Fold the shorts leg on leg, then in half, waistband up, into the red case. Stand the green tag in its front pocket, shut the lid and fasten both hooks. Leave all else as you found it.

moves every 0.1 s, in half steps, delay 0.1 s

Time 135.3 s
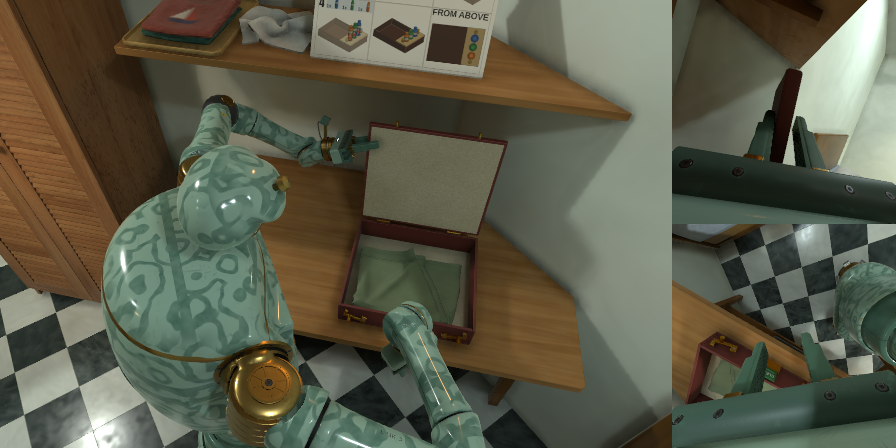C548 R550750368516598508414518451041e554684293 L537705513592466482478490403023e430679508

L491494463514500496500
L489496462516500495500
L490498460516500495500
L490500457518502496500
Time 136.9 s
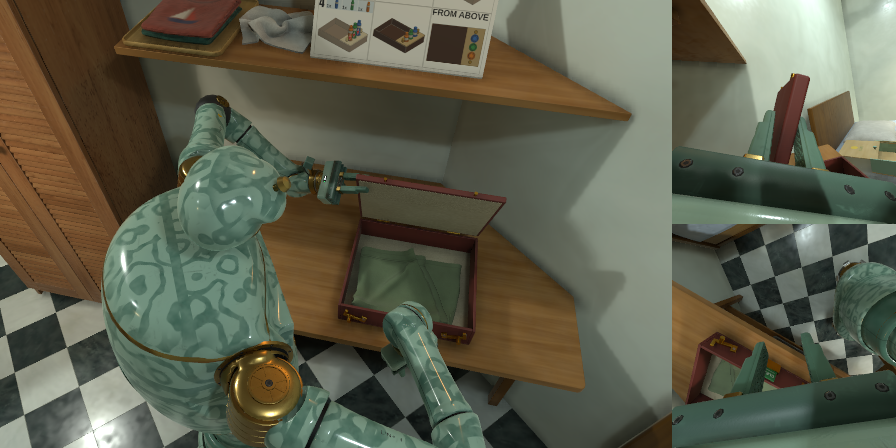C548 R550750368516598508414518451041e554685293 L528710475588470464480545413022e426679507

L488528452522502494500
L488532452524500495500
L489532455524500495500
L489534455524502495500
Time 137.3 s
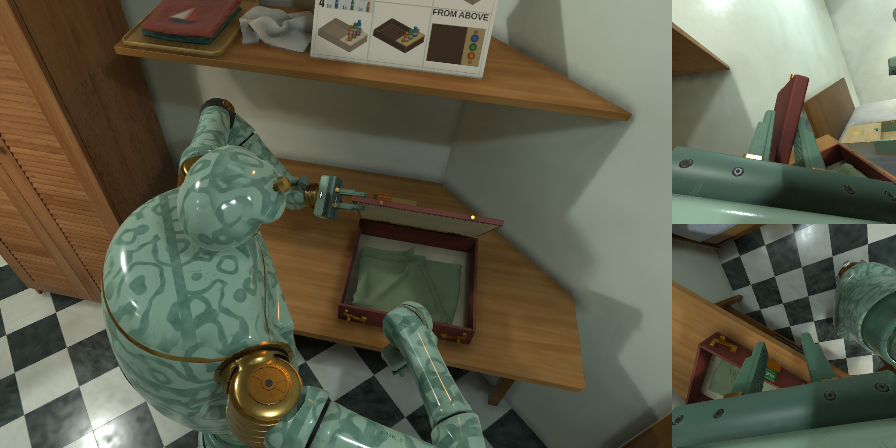C548 R550750368516598508414518451041e554685293 L526717464587472459483560422023e429682507

L490536457524502495500
L491538458523500497500
L490540460523500497500
L491540463522500494500
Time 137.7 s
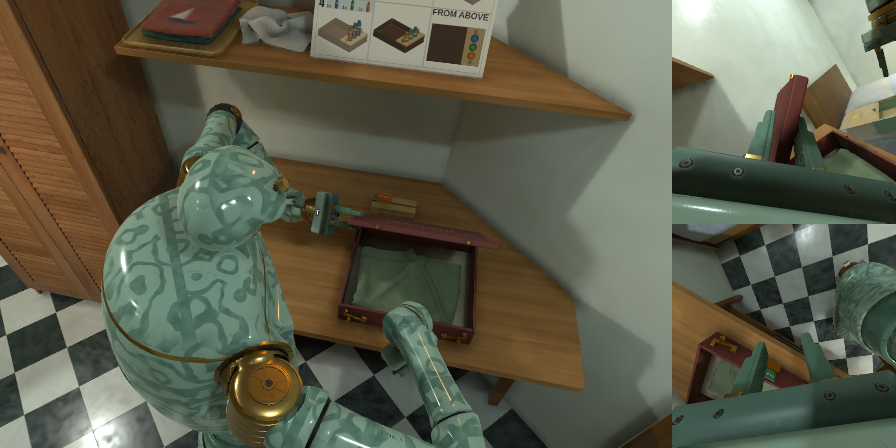C548 R550750368516598508414518451041e554685293 L524725455586477455485574434023e433686507

L492542466522500494500
L492542470523500497500e525516496
L491542472523502497500
L492544473521502496500
